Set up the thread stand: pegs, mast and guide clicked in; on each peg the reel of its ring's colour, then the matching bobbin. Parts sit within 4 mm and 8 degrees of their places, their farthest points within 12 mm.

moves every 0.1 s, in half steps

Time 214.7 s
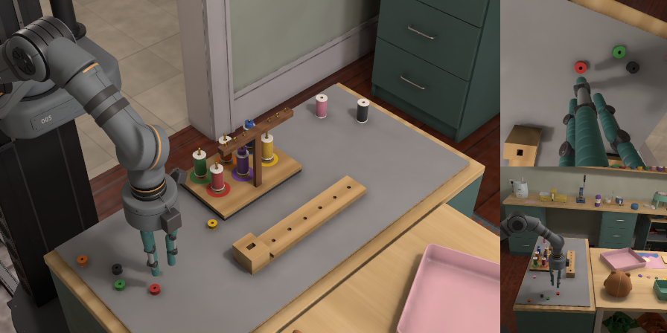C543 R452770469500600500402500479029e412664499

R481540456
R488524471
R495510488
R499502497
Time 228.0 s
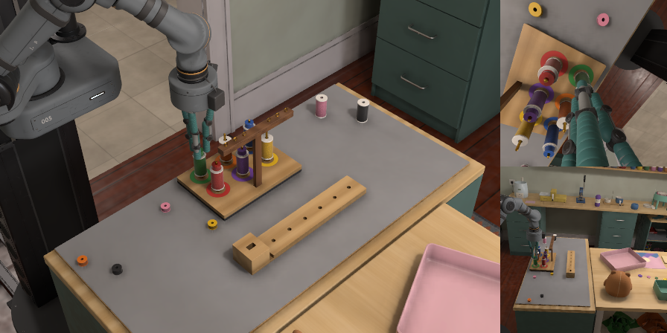C543 R468758543500600500408500462019e419653537

hold
hold
R500500500500500500510
hold
hold
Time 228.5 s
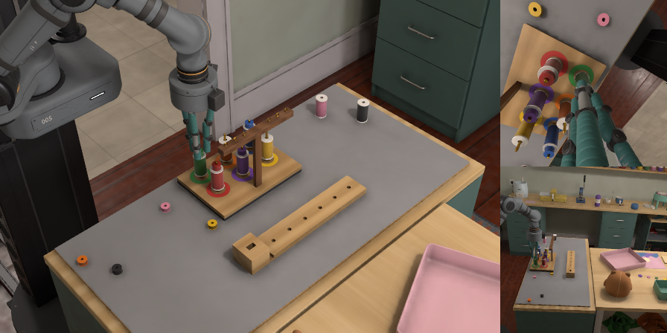C543 R468758543500600500408500462023e419653537

hold
hold
hold
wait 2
R500490500
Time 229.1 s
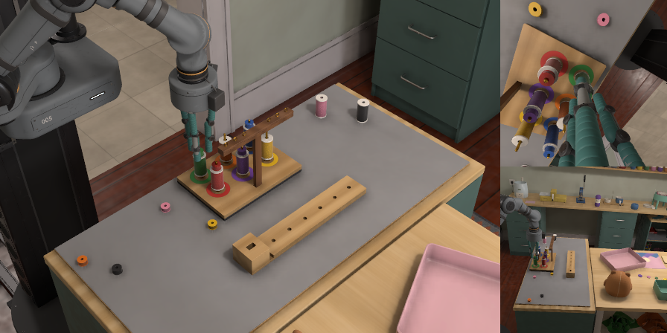C543 R468758543500600500408500462029e419653537

R500478500
R497468496
R489468487
R474484472
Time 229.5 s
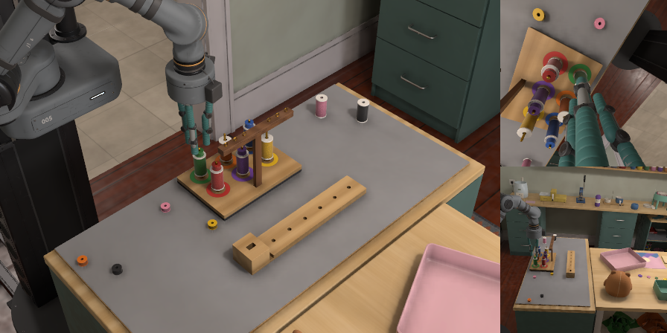C543 R467752542500600500408500461029e416649536

R457504457
R442518442
R435526434
R433528430
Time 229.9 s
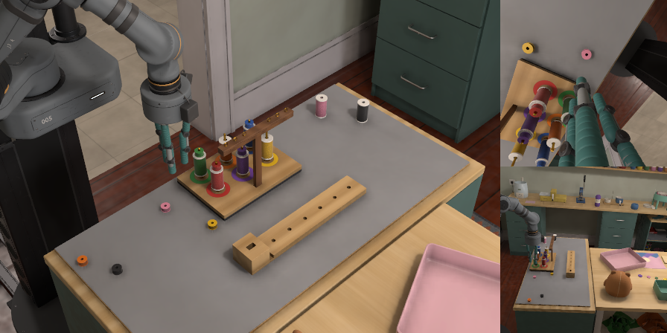C543 R454756528500600500408500461029e408647531

R433528430
R431528429
R431528429
R433528430
